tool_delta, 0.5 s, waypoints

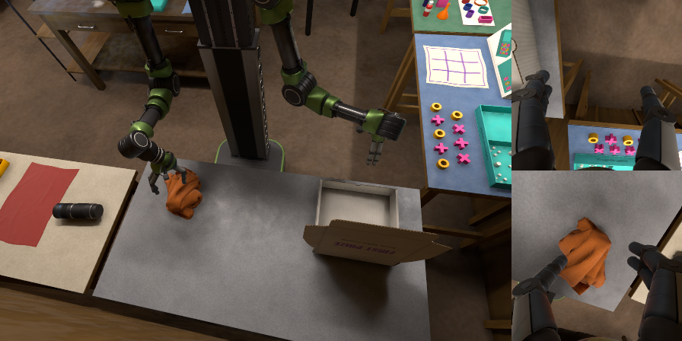R -414 963 469, -9 95 -30, -90 -20 -39, 88, tips 0 -53 146, 12 53 147, -12 53 147. L 381 1016 635, 0 100 0, 15 0 99, 126, tips 0 75 145, 12 -74 147, -12 -74 147. Base. Camera 1943, -8 88 47, 100 9 0

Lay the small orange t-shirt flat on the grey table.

R432506464503494540482t500509500i500491500m500491500 L500500500500500500500 B500500500
